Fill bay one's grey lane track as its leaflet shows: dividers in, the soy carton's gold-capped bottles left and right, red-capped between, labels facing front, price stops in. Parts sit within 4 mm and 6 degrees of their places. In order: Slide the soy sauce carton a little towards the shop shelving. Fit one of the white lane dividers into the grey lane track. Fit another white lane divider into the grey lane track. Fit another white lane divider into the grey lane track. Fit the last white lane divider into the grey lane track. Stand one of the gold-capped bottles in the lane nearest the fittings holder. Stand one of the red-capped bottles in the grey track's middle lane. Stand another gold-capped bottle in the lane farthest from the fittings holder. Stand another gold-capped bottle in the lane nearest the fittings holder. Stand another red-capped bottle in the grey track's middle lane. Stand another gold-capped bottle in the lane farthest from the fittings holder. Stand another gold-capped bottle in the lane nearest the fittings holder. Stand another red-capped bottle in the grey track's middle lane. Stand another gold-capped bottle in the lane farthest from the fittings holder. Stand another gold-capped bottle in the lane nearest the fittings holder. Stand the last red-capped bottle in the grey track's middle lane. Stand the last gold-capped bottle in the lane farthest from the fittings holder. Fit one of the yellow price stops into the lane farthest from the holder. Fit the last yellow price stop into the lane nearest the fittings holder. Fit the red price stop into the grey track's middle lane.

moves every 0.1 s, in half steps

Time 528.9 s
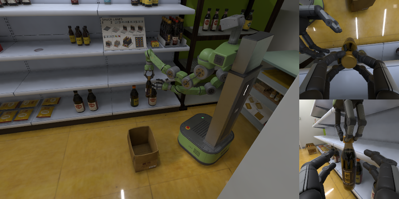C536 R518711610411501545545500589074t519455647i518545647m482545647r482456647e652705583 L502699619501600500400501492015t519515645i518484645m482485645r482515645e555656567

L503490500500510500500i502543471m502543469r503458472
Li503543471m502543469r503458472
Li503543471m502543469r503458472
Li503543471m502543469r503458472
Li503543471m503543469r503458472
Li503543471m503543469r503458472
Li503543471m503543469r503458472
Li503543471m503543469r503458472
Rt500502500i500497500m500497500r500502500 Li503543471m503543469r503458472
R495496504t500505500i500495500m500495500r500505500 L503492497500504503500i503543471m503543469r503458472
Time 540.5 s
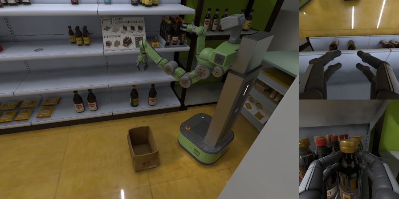C536 R587589696449501586586499551024t518480645i518520645m482532646r482469646e636661625 L484669610491598519402494481038t519527646i518472647m482472646r482527647e547641559

Ri499459477m499449472r499551473
Ri499459477m499449472r499551473
Ri499459477m499449472r499551473
R502502499t500521491i499468484m499458482r499541482
Rt500507498i500488497m500484497r500515497
Rt500499500i500500501m500500501r500500501
Rt500499500i500501500m500501500r500499500
Rt500499500i500501500m500501500r500499500
Rt500498499i500501499m500501499r500499499
Rt500492500i500507500m500504500r500495500
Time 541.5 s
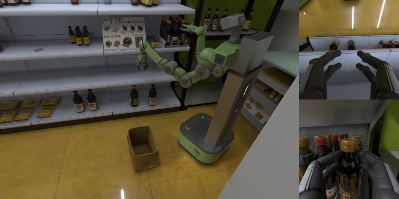C536 R587589696449501586586499551031t518477645i518524646m482536647r482465646e636661625 L484669610491598519402494481038t519527646i518472647m482472646r482527647e547641559

Rt500484501i500517500m500511500r500488500
Ri500517501m500513500r500490500
Rt500490501i500511501m500507500r500495500
Rm500500499r500501500
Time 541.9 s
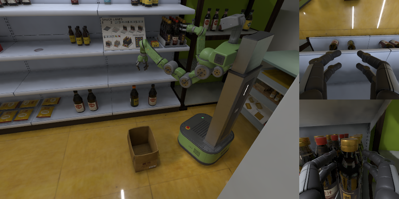C536 R586589696449501586586499551062t518462646i518540646m482546647r482456647e636661625 L484669610491598519402494481038t519527646i518472647m482472646r482527647e547641559

Rm500495500r500503500
R503498497m500495500r500504500
R508498488m500496500
R516496476
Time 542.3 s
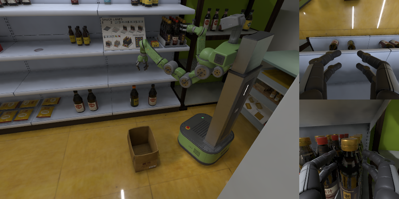C536 R587589694449501586586499551064t518460646i518540647m482541646r482459647e636662625 L484669610491598519402494481038t519527646i518472647m482472646r482527647e547641559

R527496457500500503500
R537498438
R546504421
R547514409
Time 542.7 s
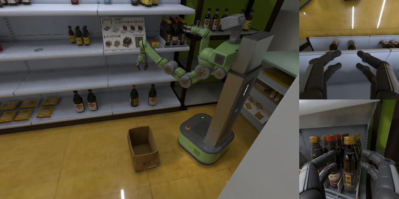C536 R594589682449500586586500551064t518460646i518540647m482541646r482460647e637664619 L484669610491598519402494481038t519527646i518472647m482472646r482527647e547641559

R537530404500504500500
R523542403500508500500
R508548413499510498500
R498548429499512498500
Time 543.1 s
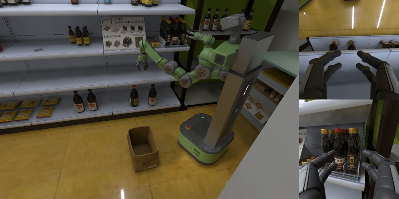C536 R599598661453500588588500547064t518460646i518540647m482541646r482460647e640673602 L484669610491598519402494481038t519527646i518472647m482472646r482527647e547641559

R495538453497510500500
R497524471498506501500
R500512487
hold
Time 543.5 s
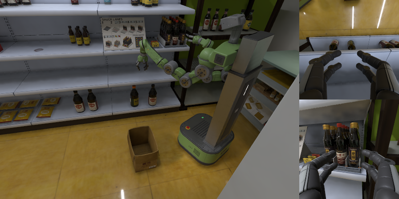C536 R598603655457500590590501543064t518460646i518540647m482541646r482460647e641678594 L484669610491598519402494481038t519527646i518472647m482472646r482527647e547641559

hold
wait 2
R511494501500502500500 Lt500496500i500505500m500505500r500495500
R522488505501506502500e494494505
R537480511503510503500e493494511 Lt500496500i500505500r500495500
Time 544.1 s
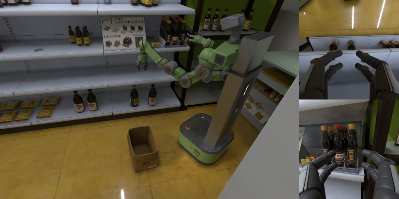C536 R601602656459499591591501541064t518460646i518540647m482541646r482460647e640678595 L484669610491598519402494481031t519523646i518476647m482476646r482523647e547641559

R550474516504512505500e494492515 Lt500497500i500505499m500504499r500495499
R554470518505512506500 Lt500487496i500519493m500518494r500482494
R552472519505512506500 Lt500498499i500505499m500504499r500496499
R552472519505514503500 Lt500502501i500497502m500498502r500503502
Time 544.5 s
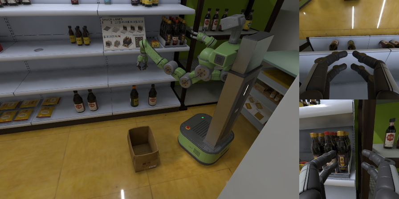C536 R612596660467495594594503533064t518460646i518540647m482541646r482460647e640675598 L484669610491598519402494481013t519517645i518487644m482486644r482513644e547641559

R553472521505514503500 Li500491503r500509503
R551472520504514505500 Lm500495502
R549472519504512505500
R547474519504512505500
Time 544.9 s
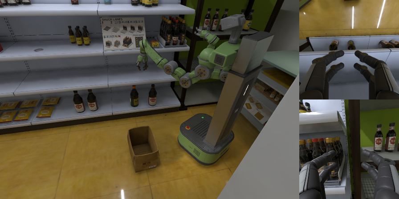C536 R622590665477491597597505524064t518460646i518540647m482541646r482460647e640672602 L484669610491598519402494481025t519521647i518480646m482479647r482521646e547641559

R549474519505512506500
R551472520505514506500
R553470521504514505500
R551472520504514505500
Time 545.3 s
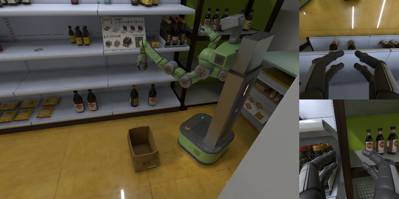C536 R632584669485488598598507516064t518460646i518540647m482541646r482460647e641669608 L484669610491598519402494481025t519521647i518479646m482479647r482521646e547641559

R549474519505512503500
R551472520505512503500
R552472519505514506500
R541478515504512505500
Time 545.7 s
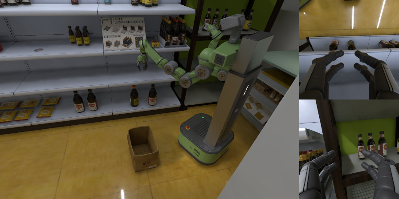C536 R644578674496484599599511506064t518460646i518540647m482541646r482460647e643665614 L484669610491598519402494481025t519521647i518479646m482479647r482521646e547641559

R528486508503506503500
R514492504
hold
R502500499500502500500
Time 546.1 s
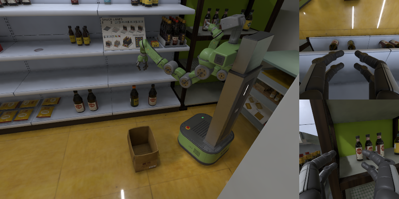C536 R646577675498483599599511504064t518460646i518540647m482541646r482460647e644664616 L484669610491598519402494481025t519521647i518479646m482479647r482521646e547641559

R502500499
hold
hold
L507492505502494499500
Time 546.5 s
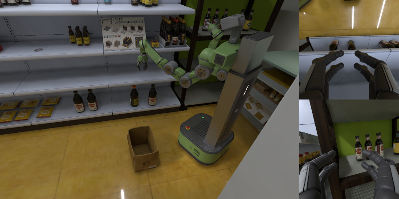C536 R646577675498483599599511503064t518460646i518540647m482541646r482460647e644664616 L484669610491598519402495480025t519521647i518479646m482479647r482521646e547641559

L513484513505488496500
L519472523506480492500
L525462531510474490500
L528460534511470488500
